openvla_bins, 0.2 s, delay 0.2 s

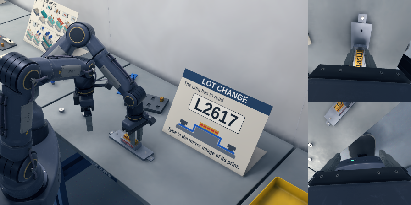R -247 59 1493, 0 81 58, 21 57 -79, 110. L -75 157 1658, 0 81 58, -70 42 -58, 28. Base. Camera 1150, 0 -81 -58

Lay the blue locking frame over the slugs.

128 128 128 128 128 128 255 126 110 140 128 110 115 92 128 128 128
